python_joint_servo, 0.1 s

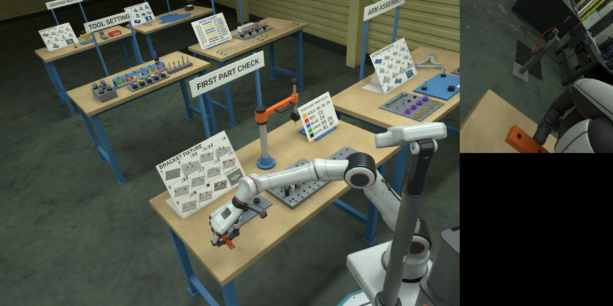R joints -59 28 83 25 46 -85, 347 662 71, 14 9 -99, -28 96 5, 6, tips 24 45 154, 26 83 157, 9 64 89, -14 61 80, -31 59 72. Torso joints 406. Base. Camera -630 732 1211, 81 -13 -57, -25 -96 -14
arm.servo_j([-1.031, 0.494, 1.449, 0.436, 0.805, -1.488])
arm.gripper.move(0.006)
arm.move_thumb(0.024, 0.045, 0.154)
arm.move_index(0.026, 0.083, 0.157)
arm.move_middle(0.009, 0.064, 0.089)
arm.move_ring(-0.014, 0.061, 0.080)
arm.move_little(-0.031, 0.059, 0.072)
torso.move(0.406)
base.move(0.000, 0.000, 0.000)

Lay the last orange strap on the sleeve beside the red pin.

arm.servo_j([-1.044, 0.409, 1.531, 0.340, 0.703, -1.239])
arm.gripper.move(0.000)
arm.move_thumb(0.026, 0.060, 0.149)
arm.move_index(0.028, 0.069, 0.150)
arm.move_middle(0.009, 0.064, 0.088)
arm.move_ring(-0.014, 0.061, 0.079)
arm.move_little(-0.030, 0.059, 0.073)
